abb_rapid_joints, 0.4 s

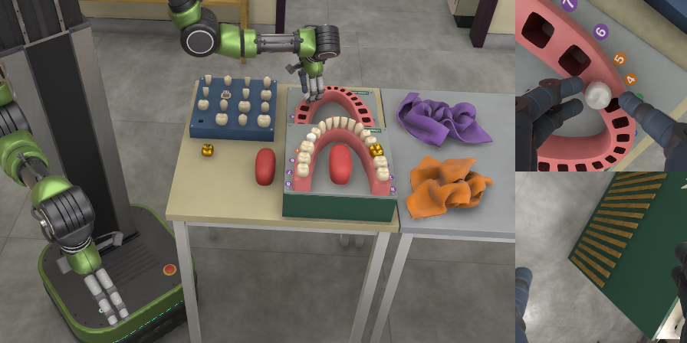R joints 0 15 88 0 -112 0, 617 -220 162, 53 0 -85, 85 0 53, 126, tips 0 -75 146, 12 74 147, -12 74 147. L joints 57 14 74 -38 -100 -75, 268 635 71, 0 0 -100, -97 26 0, 32, tips 0 25 145, 12 -24 146, -12 -24 146. Torso joints 767. Base. Camera 1276 -369 1153, -55 44 -71, 62 79 1
T_ROB_R: MoveAbsJ [0.1,15.4,88.3,0.1,-111.8,-0.1], vmax, fine, tool0;
T_ROB_R: g_MoveTo 126.1;
T_ROB_R: Set_thumb [0.0,-74.8,145.6];
T_ROB_R: Set_index [11.5,73.6,146.7];
T_ROB_R: Set_middle [-11.5,73.6,146.7];
T_ROB_L: MoveAbsJ [57.4,14.2,74.2,-38.2,-99.9,-75.3], vmax, fine, tool0;
T_ROB_L: g_MoveTo 31.9;
T_ROB_L: Set_thumb [0.0,25.0,145.3];
T_ROB_L: Set_index [11.5,-24.2,146.0];
T_ROB_L: Set_middle [-11.5,-23.8,146.2];
Set_torso [767.4];
Set_base [0.0,0.0,0.0];

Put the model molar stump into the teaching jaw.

T_ROB_L: MoveAbsJ [57.6,12.6,79.3,-38.7,-102.2,-78.1], vmax, fine, tool0;
T_ROB_L: g_MoveTo 32.0;
T_ROB_L: Set_thumb [0.0,25.1,145.2];
T_ROB_L: Set_index [11.5,-24.0,146.1];
T_ROB_L: Set_middle [-11.5,-24.0,146.1];
